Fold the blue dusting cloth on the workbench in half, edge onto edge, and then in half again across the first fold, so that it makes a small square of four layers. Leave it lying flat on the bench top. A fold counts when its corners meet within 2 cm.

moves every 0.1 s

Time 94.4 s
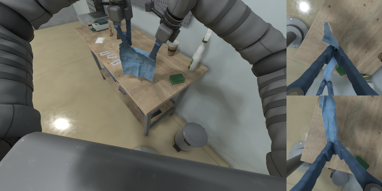C555 R510570359472592528545486588001e598544310 L479565375507599513545486588001e406525327

hold
hold
hold
hold
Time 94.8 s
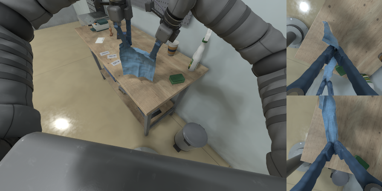C555 R510570359472592528545486588001e598544310 L479565375507599513545486588001e406525327

hold
hold
hold
hold
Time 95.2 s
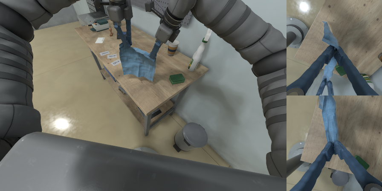C555 R510570359472592528545486588001e598544310 L479565375507599513545486588001e406525327

hold
hold
hold
hold
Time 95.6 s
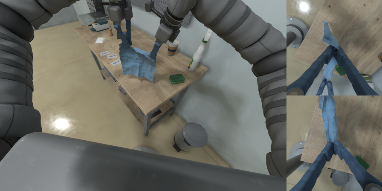C555 R510570359472592528545486588001e598544310 L479565375507599513545486588001e406525327

hold
hold
hold
hold
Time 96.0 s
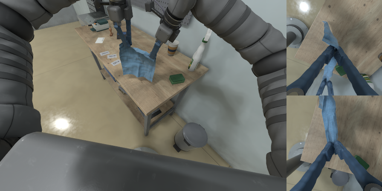C555 R510570359472592528545486588001e598544310 L479565375507599513545486588001e406525327

hold
hold
R504509508501500499500 L504510509501500500500
R509520517503500498500e503514499 L509520518502500500500
